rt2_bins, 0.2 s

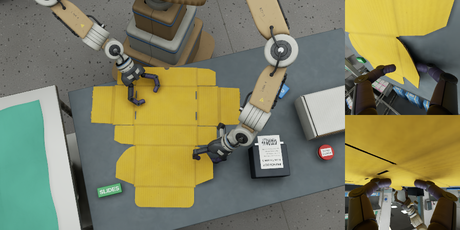R 411 144 6, 31 71 -63, -92 40 0, 46, tips 0 -31 130, 0 32 131. L 554 413 26, 46 -37 -81, -26 82 -51, 38, tips 0 34 132, 0 -21 131. Base. Camera 726 375 1280, -22 -10 -97, -40 92 0

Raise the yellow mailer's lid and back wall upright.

0 128 128 128 128 128 128 143 128 128 128 128 128 128 124 124 127 127 128 128 187 128 128 128 128 130 128 128 128 128
